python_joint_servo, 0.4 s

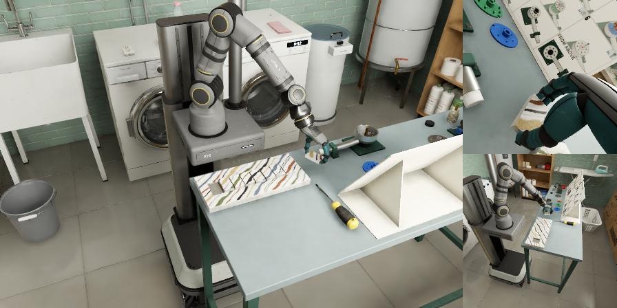R joints -52 10 -8 128 -56 13 72, 379 272 57, 0 0 -100, 92 40 0, 52, tips 13 6 104, 18 70 105, 3 70 105. Torso joints 538. Base. Camera 1200 -348 823, -74 29 -61, 37 93 -1
arm.servo_j([-0.899, 0.174, -0.143, 2.227, -0.976, 0.223, 1.257])
arm.gripper.move(0.052)
arm.move_thumb(0.013, 0.006, 0.104)
arm.move_index(0.018, 0.070, 0.105)
arm.move_middle(0.003, 0.070, 0.105)
torso.move(0.538)
base.move(0.000, 0.000, 0.000)

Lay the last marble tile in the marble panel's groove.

arm.servo_j([-0.970, 0.102, -0.176, 2.248, -0.923, 0.726, 1.833])
arm.gripper.move(0.037)
arm.move_thumb(0.014, 0.017, 0.104)
arm.move_index(0.018, 0.062, 0.104)
arm.move_middle(0.003, 0.066, 0.104)
